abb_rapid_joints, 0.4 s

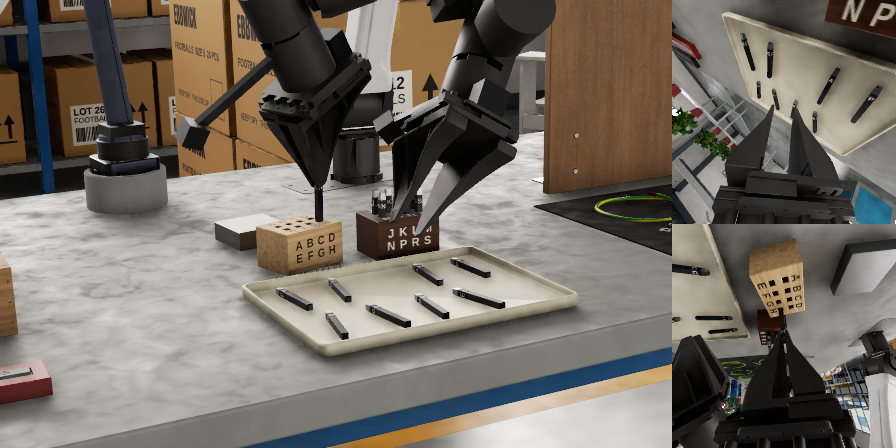R joints 47 35 67 60 67 -48, 356 66 89, -9 47 -88, -99 -16 2, 5. L joints 15 28 90 33 61 12, 479 94 67, 29 -58 -76, 27 81 -52, 25. Camera 1297 -476 330, -83 50 -26, 52 85 -3
T_ROB_R: MoveAbsJ [46.5,34.7,67.3,60.2,67.0,-48.5], vmax, fine, tool0;
T_ROB_R: g_MoveTo 4.9;
T_ROB_L: MoveAbsJ [14.9,27.7,90.1,32.6,60.8,12.2], vmax, fine, tool0;
T_ROB_L: g_MoveTo 24.8;

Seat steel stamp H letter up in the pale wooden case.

T_ROB_R: MoveAbsJ [46.5,34.6,71.6,56.0,66.9,-48.5], vmax, fine, tool0;
T_ROB_R: g_MoveTo 0.0;
